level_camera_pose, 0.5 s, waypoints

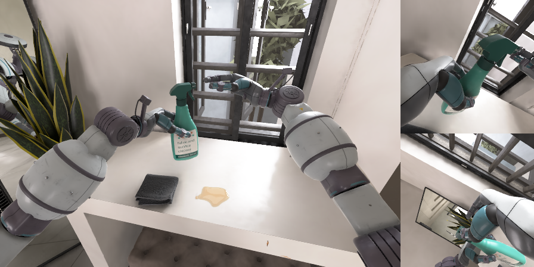R 37 198 647, -95 -12 -28, -28 0 96, 20, tips 22 30 153, 23 86 155, 9 55 93. L -59 354 619, 82 53 22, 27 -1 -96, 45, tips 21 -24 153, 29 -88 154, 5 -90 154. Camera 1335, 0 52 86, 100 0 0
R509549412405488472472500596020t500500500i500500500m500500500 L485589405582553522527499404045t500500500i500500500m500500500

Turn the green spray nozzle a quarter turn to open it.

R503550410405491470470500595012t499503500i500497500m499500500 L485588405582553522527499404031t503475495i500516496m501509498
